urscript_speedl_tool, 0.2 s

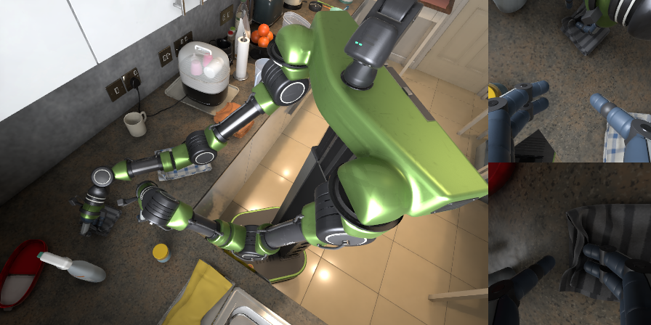R -492 961 289, -28 92 -29, 16 34 93, 34, tips 0 -26 145, 12 25 147, -12 25 146. L -286 821 326, -42 91 5, -33 -21 92, 50, tips 0 34 145, 12 -33 146, -12 -33 147. Base. Camera 1903, 7 84 54, 100 -9 0

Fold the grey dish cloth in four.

speedl(in_tool([0.007, -0.012, -0.015, 0.10, -0.06, 0.02]), a=5) # right
rq_move(187) # right
set_thumb([0.000, 0.000, 0.000]) # right
set_index([0.000, 0.000, 0.000]) # right
set_middle([0.000, 0.000, 0.000]) # right
speedl(in_tool([0.000, 0.000, 0.000, 0.00, 0.00, 0.00]), a=5) # left
rq_move(155) # left
set_thumb([0.000, 0.000, 0.000]) # left
set_index([0.000, 0.000, 0.000]) # left
set_middle([0.000, 0.000, 0.000]) # left
set_base([0.000, 0.000, 0.00])
